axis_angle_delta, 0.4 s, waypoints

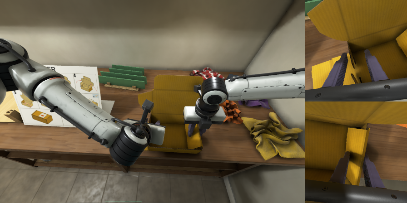R 382 -187 53, 0 -7 -100, -6 -100 7, 32. L 408 3 103, 65 -18 -74, -24 -97 2, 44. Base. Head 0 49. Camera 148 0 535, 66 0 -75, 0 -100 0

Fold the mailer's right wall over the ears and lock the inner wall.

right position: 0.0 0.0 0.0; rotation: -0.97 0.22 -0.08 0.1; gripper: 3.2
left position: 1.0 2.2 -0.3; rotation: 0.17 0.25 0.95 9.0
base: 0.0 0.0 0.0
head: 0.1 -0.1
